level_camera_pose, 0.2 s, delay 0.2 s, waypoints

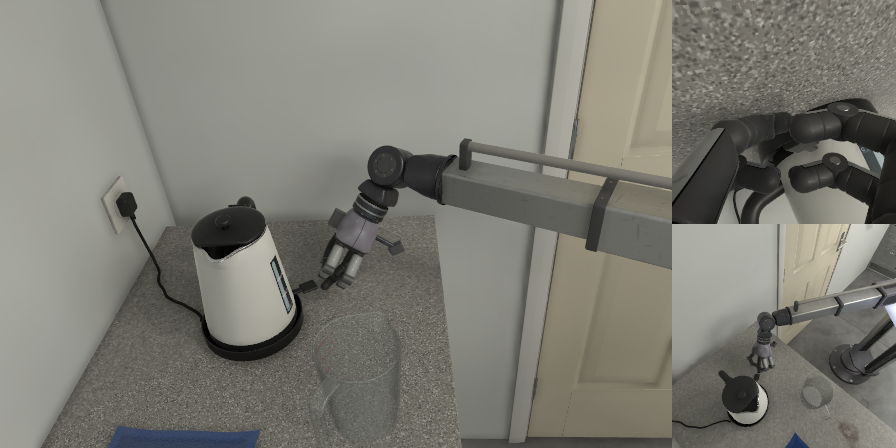R -89 663 761, -56 79 -25, 0 -31 -95, 0, tips 0 0 147, 18 11 109, -18 11 108, -18 -11 108. Camera 1603, -6 57 82, 99 11 0
R478666440444579475500469405000t500500500i500500500m500500500r500500500

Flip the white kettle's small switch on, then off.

R493656441429563468507461408000
